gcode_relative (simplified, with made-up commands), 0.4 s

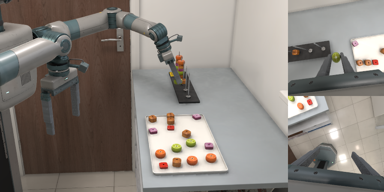R 486 -191 1075, 0 0 -100, 0 -100 0, 128. L 619 557 970, 36 18 -91, 46 -89 1, 35. Base. Camera 1161 -1058 1644, -37 83 -41, 91 41 0

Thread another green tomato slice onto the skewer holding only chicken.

T1 G91 G1 X0.0 Y0.3 Z0.0
T2 G91 G1 X-20.4 Y93.3 Z18.9 A0.0 B0.0 C0.0 S34.0
